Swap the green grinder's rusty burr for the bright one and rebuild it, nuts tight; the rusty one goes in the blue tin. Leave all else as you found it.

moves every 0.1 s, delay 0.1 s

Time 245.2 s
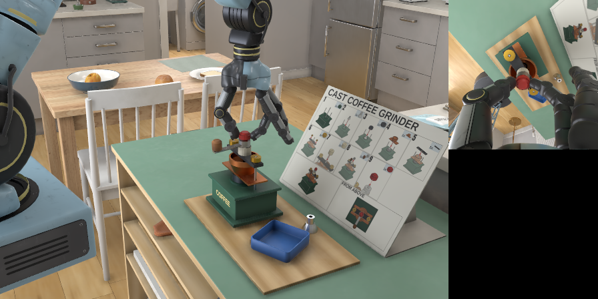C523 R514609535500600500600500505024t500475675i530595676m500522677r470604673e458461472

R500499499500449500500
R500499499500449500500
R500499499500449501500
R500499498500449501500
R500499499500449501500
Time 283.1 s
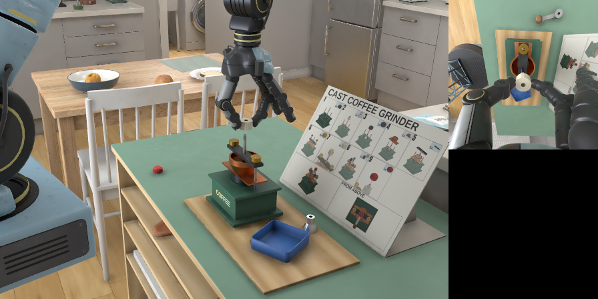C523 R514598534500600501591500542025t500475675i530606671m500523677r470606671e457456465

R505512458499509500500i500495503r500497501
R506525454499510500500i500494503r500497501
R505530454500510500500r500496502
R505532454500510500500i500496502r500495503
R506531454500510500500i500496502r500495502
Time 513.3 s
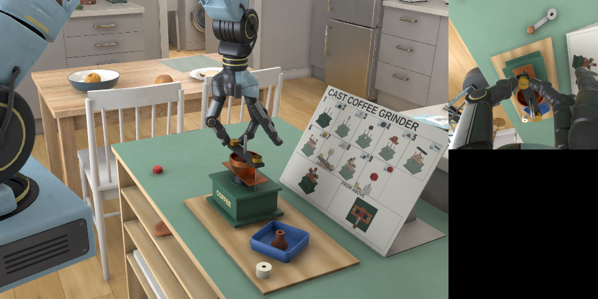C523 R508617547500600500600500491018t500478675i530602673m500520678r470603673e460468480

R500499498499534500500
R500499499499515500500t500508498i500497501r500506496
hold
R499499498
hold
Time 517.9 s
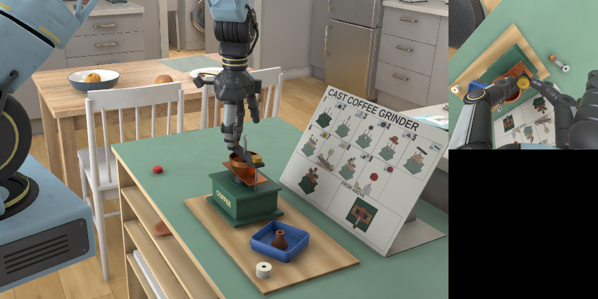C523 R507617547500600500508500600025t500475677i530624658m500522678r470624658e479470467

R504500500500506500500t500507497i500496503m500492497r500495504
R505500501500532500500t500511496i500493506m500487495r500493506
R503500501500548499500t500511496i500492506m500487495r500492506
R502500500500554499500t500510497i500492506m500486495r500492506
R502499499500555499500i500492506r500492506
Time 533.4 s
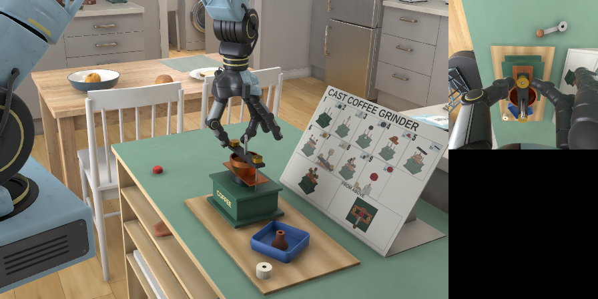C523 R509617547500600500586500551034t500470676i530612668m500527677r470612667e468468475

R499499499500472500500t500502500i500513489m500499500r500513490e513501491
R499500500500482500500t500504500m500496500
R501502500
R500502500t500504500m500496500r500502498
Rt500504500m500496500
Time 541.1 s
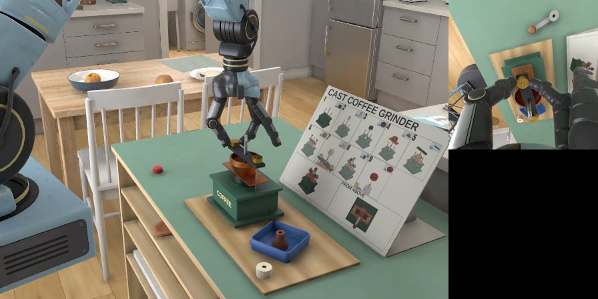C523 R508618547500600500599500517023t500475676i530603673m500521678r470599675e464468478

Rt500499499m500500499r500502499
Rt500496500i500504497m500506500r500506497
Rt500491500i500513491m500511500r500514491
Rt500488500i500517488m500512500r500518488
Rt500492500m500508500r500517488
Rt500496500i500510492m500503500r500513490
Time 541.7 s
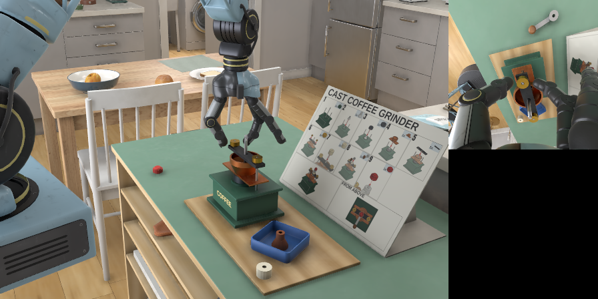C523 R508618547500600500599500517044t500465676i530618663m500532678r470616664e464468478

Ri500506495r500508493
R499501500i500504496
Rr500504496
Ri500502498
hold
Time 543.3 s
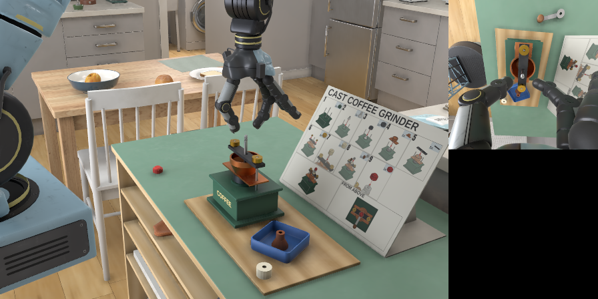C523 R516602532500600500585500553033t500469675i530624657m500526677r470620661e466458460

R513503474500482500500t500507499i500497502m500491498r500503498
R512513477500484500500t500497502i500502498m500508503r500503497
R509522483499489501500
R505523492499494500500m500507502r500502498
R501517497500498500500r500504496
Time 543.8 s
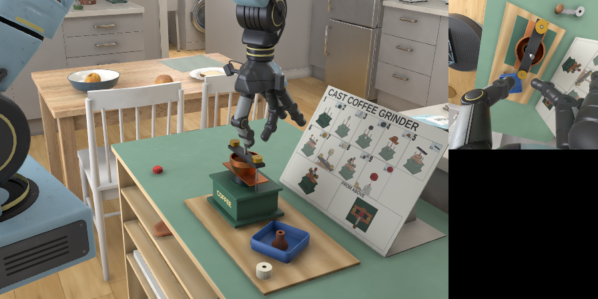C523 R521609522500600500570500571033t500471676i530625657m500527678r470621660e472459456

R499508499t500499500
hold
hold
R500500500
R500501500
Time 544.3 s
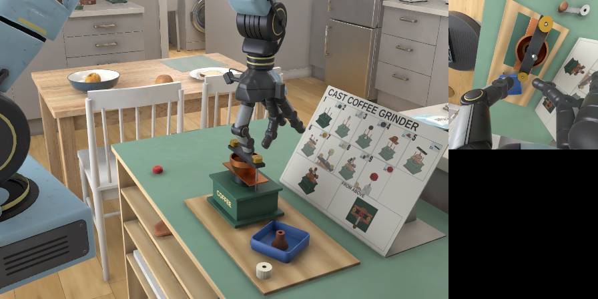C523 R521611522500600500570500571035t500470676i530625657m500528678r470622659e473460457

R500508500
R499515500t500502500m500498500r500503497
R500518499t500505500m500495500
R500515500
R500509500t500505500m500495500r500503497
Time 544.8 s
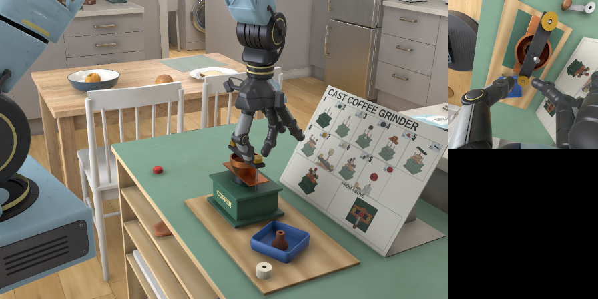C523 R521617522500600500570500571028t500473676i530625657m500524678r470621660e475463459

Rt500505500m500495500
Rt500505500m500495500
Rt500501500m500495500
Rt500505498m500493497
Rt500516493i500494505m500476489r500501499
Rt500527488i500493506m500462480r500497502
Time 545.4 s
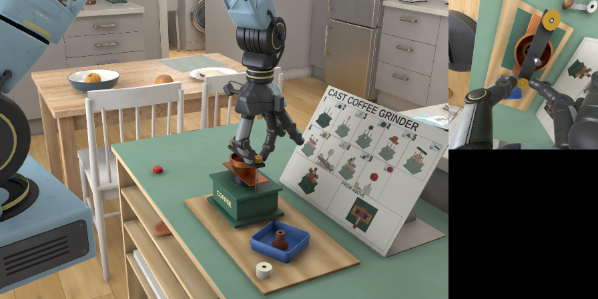C523 R521618522500600500570500571019t500477676i530624658m500519678r470620661e476463460

Rt500530486i500493506m500458476r500494505
Ri500492506r500493505
Ri500492506r500495504
Ri500492506r500496503
R500498500i500492505r500494504
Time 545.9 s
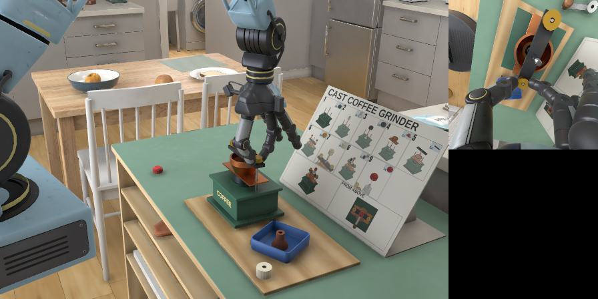C523 R521618522500600500570500571017t500479675i530612667m500518677r470611668e476463460

Ri500492505r500497502
Ri500492505
Ri500492505r500499501
hold
hold
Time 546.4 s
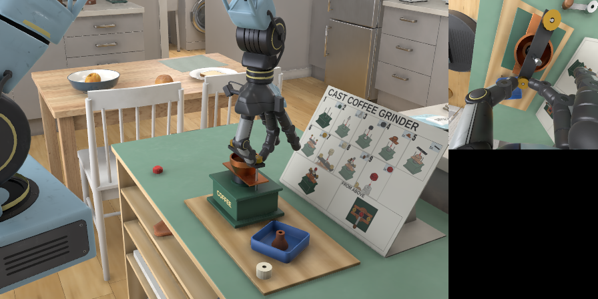C523 R521618522500600500570500571017t500479675i530601674m500518677r470607671e476463460

Rr500500499
hold
R500498500500505500500
R500498500500511500500
R500498500500515500500
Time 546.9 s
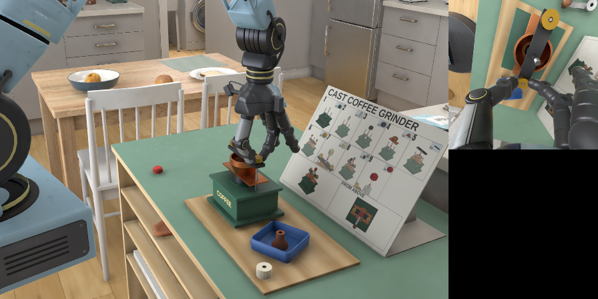C523 R521618522500600500575500567017t500479675i530599675m500518677r470602674e475463460

R500498500500516500500
R500498500500515500500
R500498500499515500500
R500498500499515500500
R500498500500515500500
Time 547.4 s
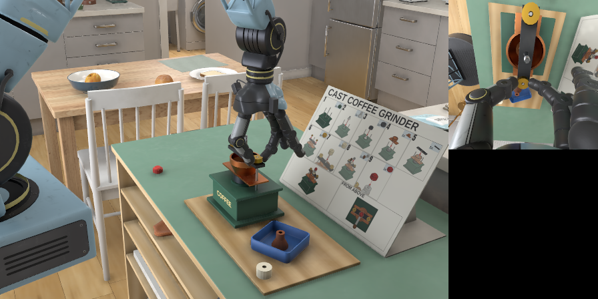C523 R521618522500600500590500544017t500479675i530599675m500518677r470602674e472463463

R500498500500515500500
R500498500500515500500
R500498500500515500500
R500498500500514500500
R500498500500510500500
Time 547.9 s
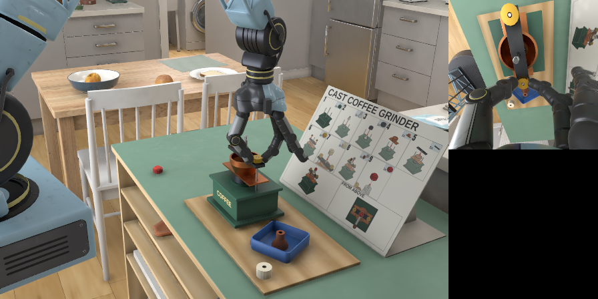C523 R521618522500600500598500521017t500479675i530599675m500519677r470602674e470463465

hold
hold
Rt500522490m500467484r500505497
Rt500508497m500488496r500502499
Rt500499500m500500501r500501500
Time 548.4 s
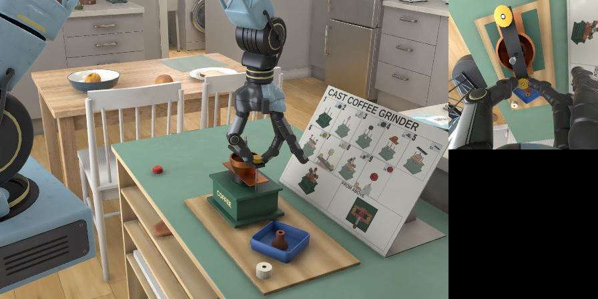C523 R521618522500600500598500517018t500478675i530599675m500519678r470603674e469463466

Rm500501500r500499500
hold
Rt500500499m500500499r500498501
Rt500497500i500505497m500502499r500501500
Rt500493500i500511493m500507500r500508495
Rt500488500i500515491m500512500r500514491
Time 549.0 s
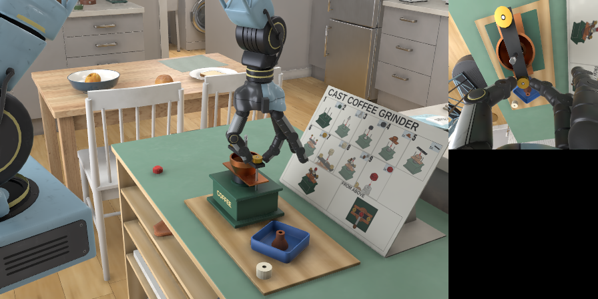C523 R521618522500600500599500517024t500475676i530601674m500522678r470602674e469463466

Rt500490500i500515490r500517487
Rt500494500i500514490m500506500
Ri500507494r500509493
R500501499i500509493
Ri500505496r500505496
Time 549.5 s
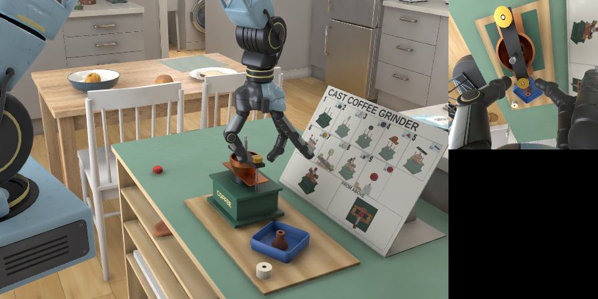C523 R521618522500600500599500517044t500465676i530618663m500533678r470616664e469463466

Ri500505496r500505496
Ri500503497r500505496
Rr500505495
R500494499
R500484497i500504497r500504497
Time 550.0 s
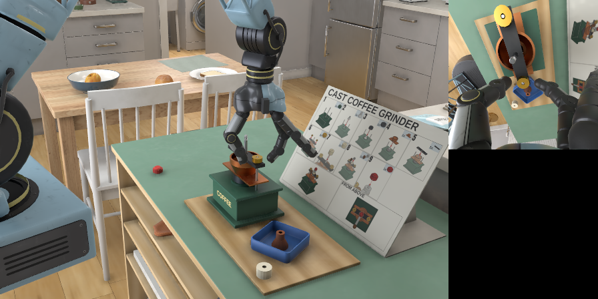C523 R521618522500600500599500517045t500465676i530622660m500533678r470622660e469462465

R501481486500502500500
R501488469500504500500i500503497
R501501454500506500500r500501499
R502512447500506500500
R502519446500506500500
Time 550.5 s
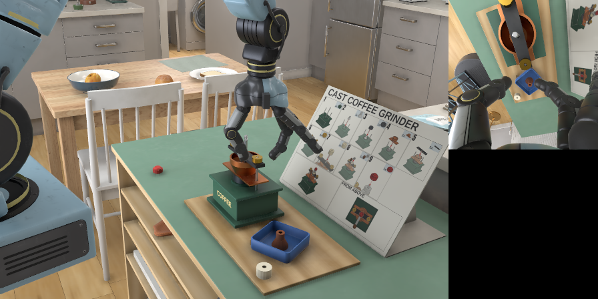C523 R521613508500600500599500511045t500465676i530625656m500533678r470625657e467456456

R502522446500506501500
R502523446500506501500
R501523446499507500500
R501527449499506500500
R501533455499505500500
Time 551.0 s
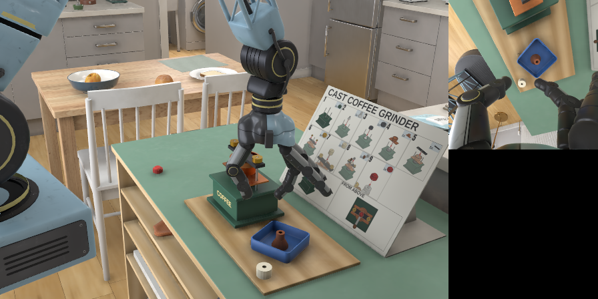C523 R522625481500600500600500500045t500465676i530625656m500533678r470624657e474457449

R502540463500504500500
R501544475500503500500
R500539486
R499530494
R499518498500501499500
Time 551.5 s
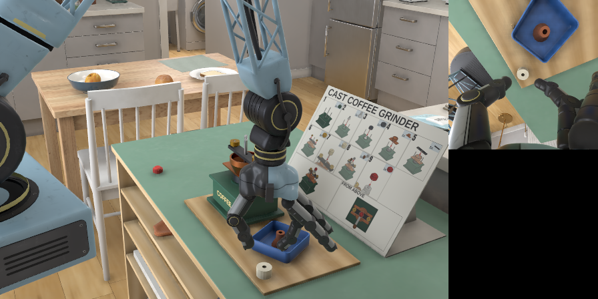C523 R523645467499600500600501495045t500465676i530625656m500533678r470624657e489468450

hold
R500502500
hold
hold
R500507499
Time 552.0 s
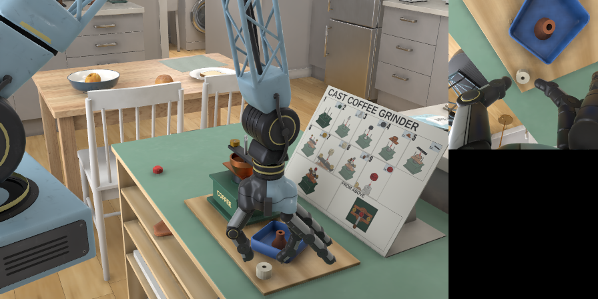C523 R522648467500600500600500494045t500465676i530625656m500533678r470624657e490469451

R500515499t500501500m500499500
R500519499t500505500m500495500
R500516500
R500509499t500505500m500495500
Rt500505500m500495500
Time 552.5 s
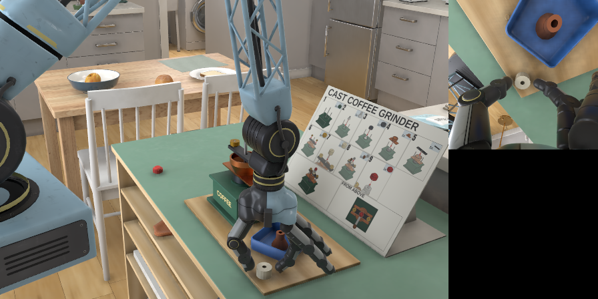C523 R522655467500600500600500494037t500469676i530625656m500529678r470624657e495475454

Rt500505500m500495500
Rm500495500
Rt500505500m500495500
Rt500506498i500497503m500489496r500498502
Rt500514495i500493506m500478491r500493506
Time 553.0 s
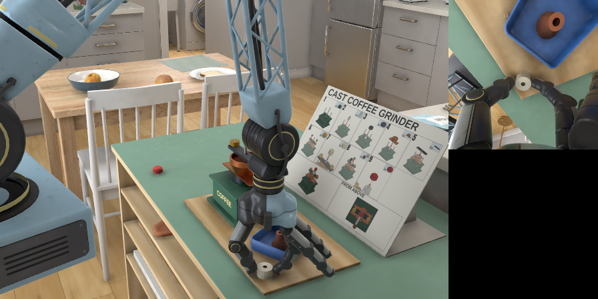C523 R523655467500600500600500494028t500473676i530625657m500525678r470624657e495475454

Rt500520492m500469486
Ri500492506r500492506
R500495501t500520492i500492506m500469487r500492506
R500485502500499500500i500492506r500492506
R499472508500498500500i500492505r500492505
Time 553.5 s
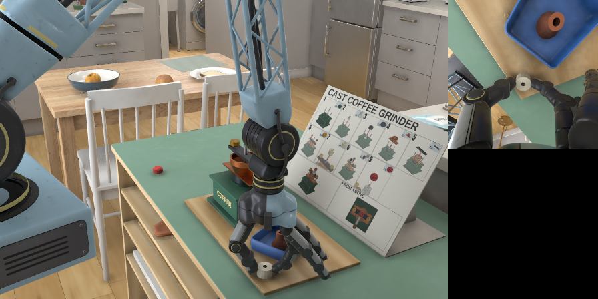C523 R523654467500600500600500494025t500475675i530614665m500523677r470614666e494473453

R498462516500496500500i500492505r500492505
R496459527500494500500i500492505r500492505e469474498
R496462537500492500500i500492505r500492505e470478502
R495465543499491501500i500492505r500493504e472483505
R495466545499490501500e474487506
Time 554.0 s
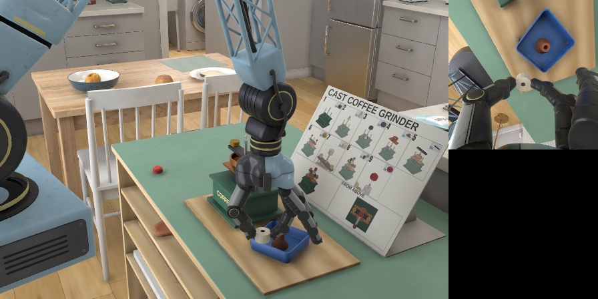C523 R521636479501600500600499504025t500475675i530603673m500523677r470602673e479461453

R495465545500490500500
R495465544500490500500
R495466545500490500500r500498501
R495466545500490501500
R495466545500490500500
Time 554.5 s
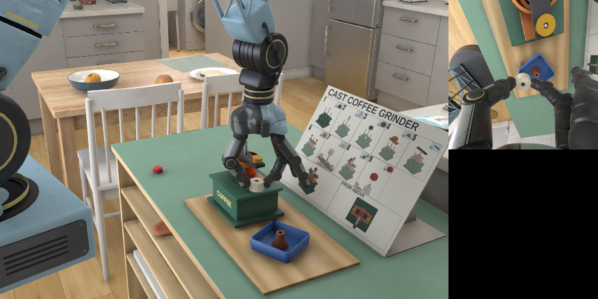C523 R518618502500600500598500521025t500475675i530598675m500523677r470599675e468456455

R495466544500490500500
R495466544500491500500
R495466545501491501500
R495473543501491501500
R495486540500491500500
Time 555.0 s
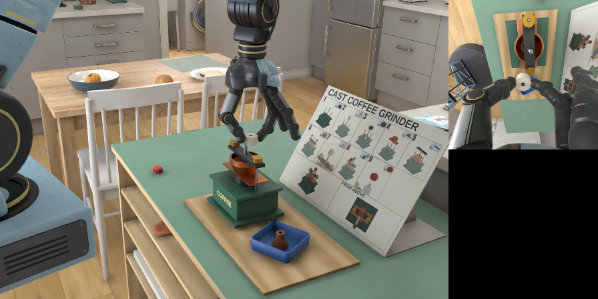C523 R516601524500600500593500537025t500475675i530598675m500523677r470598676e462455458

R497501530500493500500
R498512517500496500500
R500514505
hold
R500502499
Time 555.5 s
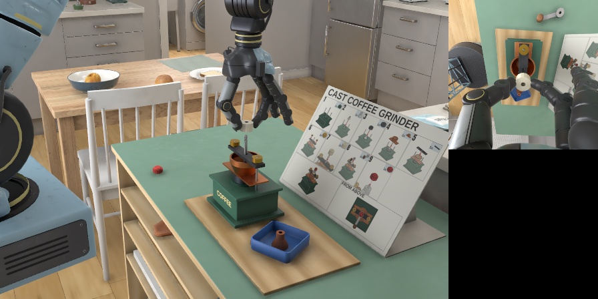C523 R515603535500600499589500545025t500475675i530598675m500523677r470598676e464459463

hold
hold
hold
R499501499
R499503499500500499500
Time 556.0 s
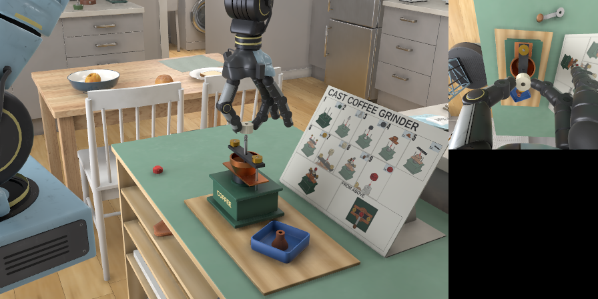C523 R515603534500600500589500545025t500475675i530598675m500523677r470598676e464459463

R499505499
R500506500
R500506500
R500505500
R499505500
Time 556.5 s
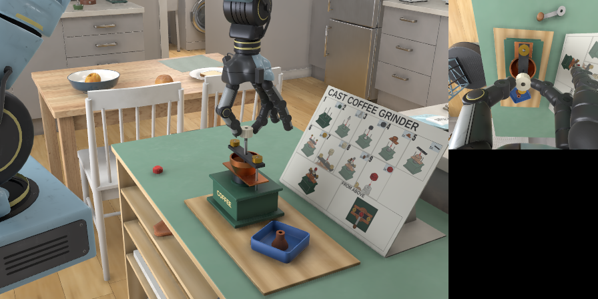C523 R514606534501600500589499545025t500475675i530598675m500523677r470598676e465460464

R500505500
R500506500
R500506500
R500506500
R500505500
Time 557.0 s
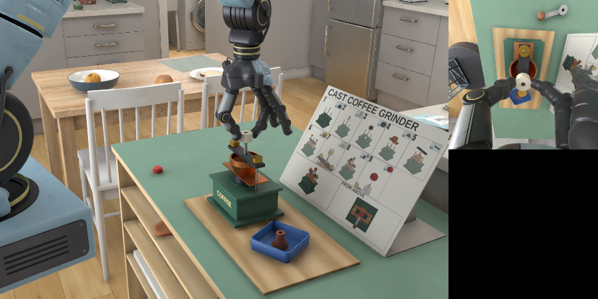C523 R514609534501600500589499545025t500475675i530598675m500523677r470598676e466461466

hold
hold
hold
R500509499
R500518499t500515495m500476491r500499500
R500521500t500505499m500492498
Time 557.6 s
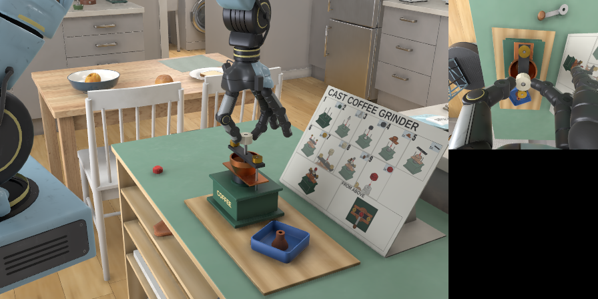C523 R514611534501600500589499545025t500475675i530598675m500523677r470598676e467463467

R500516500t500499500m500499500r500501500
R500508500m500500499r500501500
R500503500t500499499m500500499
Rt500499500m500501500
Rt500497500m500502500
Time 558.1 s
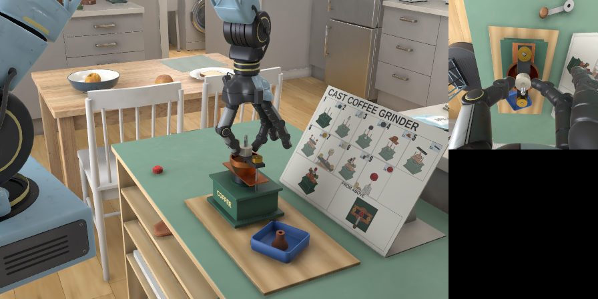C523 R514617534501600500589499545030t500472675i530598675m500525678r470598676e468465469

Rt500493500i500509495m500507500r500509495
Rt500489500i500515491m500512500r500515491
Rt500488500i500519487m500512500r500515490
Rt500492500i500517488r500514490
Ri500512491r500513490
R500494500i500508494r500511491
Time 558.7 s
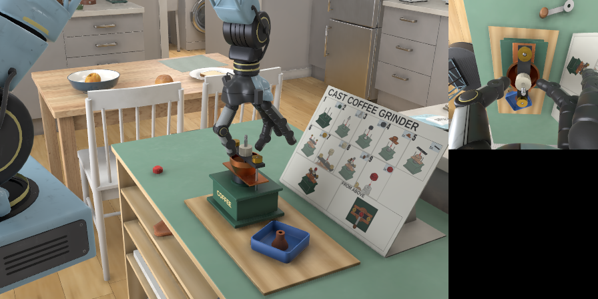C523 R514617534501600500589499545055t500460675i530619662m500538678r470615665e468465469

R500485502t500495500m500504500r500507494
R501476509500499500500t500493500i500502498m500506500
R501472519500497500500
R502479531500495500500t500498500m500502500r500501499
R502492540500494500500t500496500m500504500
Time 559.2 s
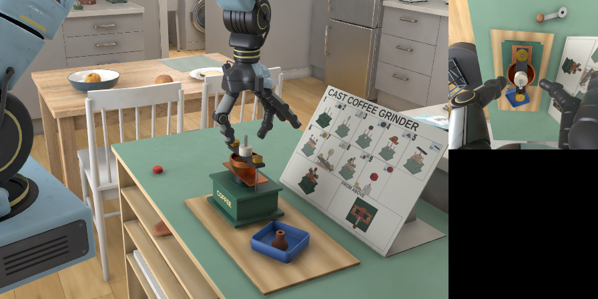C523 R515608539501600500588499547066t500454675i530624657m500544678r470624657e466463468

R503504544500493501500t500493500m500506500
R503510546500493501500t500490500m500510500
R502511545500493500500t500488500m500511500
R501512545500493500500t500488500m500512500
R502515544501493500500t500487500m500512500
